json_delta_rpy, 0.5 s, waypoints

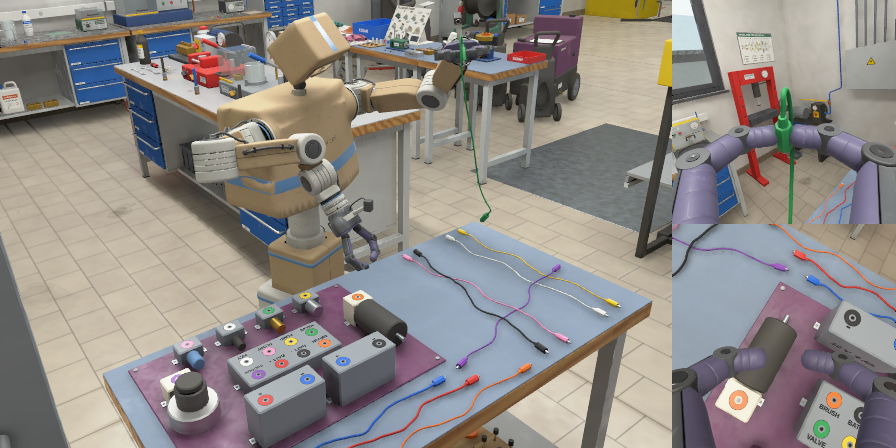R 458 -330 204, 58 2 -81, 12 -99 7, 26, tips 0 -21 130, 0 21 131. L 556 -98 643, 44 -89 14, -89 -45 -11, 6, tips 0 12 129, 0 -11 130. Base. Camera 1101 -1352 906, -53 73 -44, 82 57 -4

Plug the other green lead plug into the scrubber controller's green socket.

{"right": {"position": {"x": 2.6, "y": 18.4, "z": -10.7}, "rotation": {"roll": 15.5, "pitch": 5.0, "yaw": -16.6}, "thumb": {"thumb_x": 0.0, "thumb_y": -0.4, "thumb_z": 0.0}, "index": {"index_x": 0.0, "index_y": 0.7, "index_z": -0.5}}, "left": {"position": {"x": 4.3, "y": 4.5, "z": -10.2}, "rotation": {"roll": 4.2, "pitch": -2.6, "yaw": 2.1}, "grip": 0.00, "thumb": {"thumb_x": 0.0, "thumb_y": -21.1, "thumb_z": -16.1}, "index": {"index_x": 0.0, "index_y": 33.9, "index_z": -32.0}}, "base": {"forward": 0.1, "left": 0.1, "turn_left": 0.0}}
